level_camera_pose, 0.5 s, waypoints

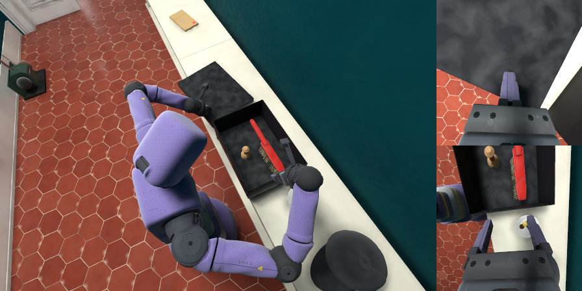R 137 688 240, -14 90 42, 92 -4 39, 61. L -148 861 654, 33 82 47, 82 0 -58, 0. Camera 1296, -10 88 45, 99 12 0
R534672310486590542592496539061 L463715413533582547582500442000

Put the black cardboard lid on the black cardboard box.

R544670293487591540591495541061 L462708412533582547582500442000
